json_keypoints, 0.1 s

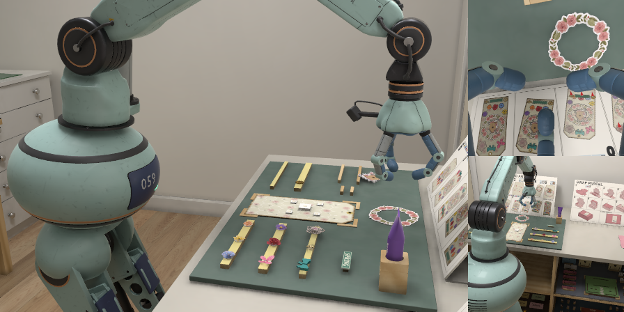R 621 -33 115, 0 -1 -100, 63 78 0, 43, tips 0 -30 133, 26 15 132, -26 15 133. Base. Camera 588 -985 446, -28 91 -30, 96 29 -2
{"arm": {"points": [620.0, -32.5, 235.3, 600.7, -57.9, 115.4, 640.4, -8.4, 115.3], "thumb": [0.0, -29.8, 132.8], "index": [25.6, 14.8, 132.2], "middle": [-25.7, 14.8, 132.9]}, "base": [0.0, 0.0, 0.000]}

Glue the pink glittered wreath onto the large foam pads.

{"arm": {"points": [621.1, -0.9, 218.3, 606.0, -29.2, 98.4, 637.7, 26.4, 98.3], "index": [25.6, 14.9, 132.1], "middle": [-25.8, 14.9, 132.8]}, "base": [-0.1, 0.2, 0.000]}
